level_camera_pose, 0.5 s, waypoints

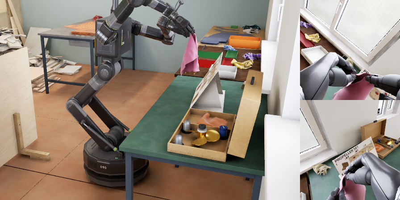R 286 376 2229, 64 74 22, 32 0 -95, 0, tips 15 43 125, 25 52 126, 6 52 126, -10 43 56, -22 42 51. L 285 402 2281, 51 40 -76, -83 -1 -56, 0, tips 18 -42 125, 25 -53 126, 8 -47 124, -10 -41 57, -21 -41 52. Base. Camera 1556, 1 36 93, 100 -2 0
R571594807564574522532500405000t500500500i500500500m500500500r500500500l500500500 L571600820551540424417499444000t500500500i500500500m500500500r500500500l500500500 B500500500

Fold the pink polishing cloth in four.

Rt501519493i497490496m500491495l501499500 Lt500478490i496512495m497508495r499499499
